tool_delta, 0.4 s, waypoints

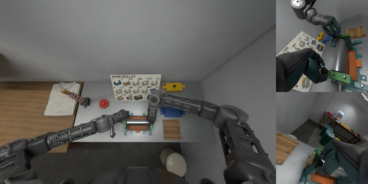R 105 745 74, 0 100 -1, -20 -1 -98, 27, tips 15 25 124, 23 67 125, 7 67 125, -10 40 66. L -105 746 76, 1 100 0, -76 0 -65, 27, tips 15 -26 124, 23 -67 125, 6 -67 125, -10 -40 66. Base. Head 0 69. Camera 1723, 0 93 36, 100 0 0

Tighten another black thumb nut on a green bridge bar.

R500498501501501394499t500500500i500499500m500500500r500500499 L499499501501499393501t500500500i500500500m500501500r500500500 B500500500
